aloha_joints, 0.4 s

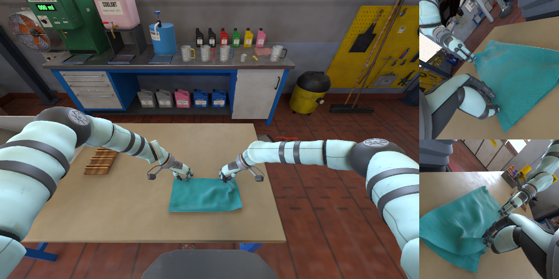R joints 67 42 -94 84 122 -36 -46, 431 -76 888, -1 0 -100, 2 100 0, 0, tips 11 42 101, 18 47 104, 3 42 102. L joints 86 33 -134 74 11 30 51, 451 117 863, 0 0 -100, 0 100 0, 14, tips 13 -26 104, 18 -53 105, 3 -53 105. Torso joints 371. Base. Head 0 45. Camera 87 0 1503, 69 0 -72, 0 -100 0
[1.493, 0.570, -2.340, 1.298, 0.187, 0.521, 0.890, 0.17, 0.013, -0.026, 0.104, 0.018, -0.053, 0.105, 0.003, -0.053, 0.105, 1.165, 0.739, -1.636, 1.472, 2.135, -0.625, -0.810, 0.00, 0.011, 0.042, 0.101, 0.018, 0.047, 0.104, 0.003, 0.042, 0.102, 0.371, 0.000, 0.000, 0.000, 0.001, 0.785]

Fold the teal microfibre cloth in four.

[1.492, 0.569, -2.340, 1.296, 0.186, 0.522, 0.889, 0.18, 0.013, -0.026, 0.104, 0.017, -0.052, 0.105, 0.003, -0.053, 0.105, 1.136, 0.728, -1.633, 1.454, 2.116, -0.609, -0.832, 0.00, 0.018, 0.067, 0.084, 0.016, 0.026, 0.093, 0.004, 0.036, 0.099, 0.371, 0.000, 0.000, 0.000, 0.001, 0.785]
